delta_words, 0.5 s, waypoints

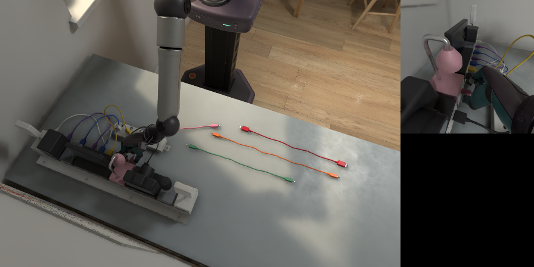R -269 961 344, -22 86 -47, -90 0 43, 6, tips 13 33 123, 16 63 126, 7 45 63, -10 43 56, -22 42 51. Base. Camera 1797, -1 90 43, 100 1 0

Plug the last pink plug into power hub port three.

R right 37 up 61 away 34 tipnear 5 ccw 16 tipleft 7 open 1t501499501i500500500m500499509r500498507l501498507 B500500500
